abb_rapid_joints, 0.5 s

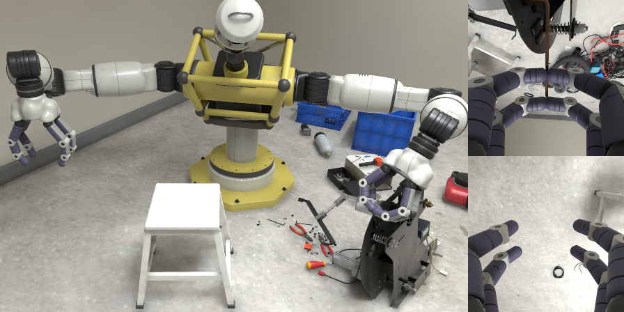R joints 119 62 -66 94 -87 115 113, 780 -590 510, 0 0 -100, -16 99 0, 105, tips 29 -65 234, 29 65 235, -29 65 235, -29 -65 235. L joints 124 81 -86 103 -69 74 70, 792 561 437, 29 -43 -85, 69 71 -13, 0, tips 29 11 210, 29 -10 210, -29 -9 208, -29 10 209. Torso joints 13. Camera 1892 290 1221, -86 -15 -49, -18 98 2
T_ROB_R: MoveAbsJ [119.2,62.0,-66.4,94.0,-87.1,115.2,113.4], vmax, fine, tool0;
T_ROB_R: g_MoveTo 104.9;
T_ROB_R: Set_thumb [29.5,-65.3,234.4];
T_ROB_R: Set_index [29.5,65.2,234.9];
T_ROB_R: Set_middle [-29.5,65.2,234.9];
T_ROB_R: Set_ring [-29.5,-65.2,234.8];
T_ROB_L: MoveAbsJ [124.0,80.7,-85.9,103.1,-69.1,73.6,69.7], vmax, fine, tool0;
T_ROB_L: g_MoveTo 0.0;
T_ROB_L: Set_thumb [29.5,11.5,209.6];
T_ROB_L: Set_index [29.5,-9.9,209.7];
T_ROB_L: Set_middle [-29.5,-9.1,208.2];
T_ROB_L: Set_ring [-29.5,9.6,208.7];
Set_torso [12.9];

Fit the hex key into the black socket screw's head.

T_ROB_R: MoveAbsJ [119.3,61.9,-66.4,94.0,-87.2,115.3,113.5], vmax, fine, tool0;
T_ROB_R: g_MoveTo 105.5;
T_ROB_R: Set_thumb [29.5,-65.5,234.5];
T_ROB_R: Set_index [29.5,65.6,234.9];
T_ROB_R: Set_middle [-29.5,65.6,234.9];
T_ROB_R: Set_ring [-29.5,-64.8,235.0];
T_ROB_L: MoveAbsJ [124.0,77.5,-86.1,100.7,-70.4,78.0,72.8], vmax, fine, tool0;
T_ROB_L: g_MoveTo 0.3;
T_ROB_L: Set_thumb [29.4,-2.3,200.1];
T_ROB_L: Set_index [29.5,11.2,196.0];
T_ROB_L: Set_middle [-29.5,10.7,196.5];
T_ROB_L: Set_ring [-29.5,-10.5,196.0];
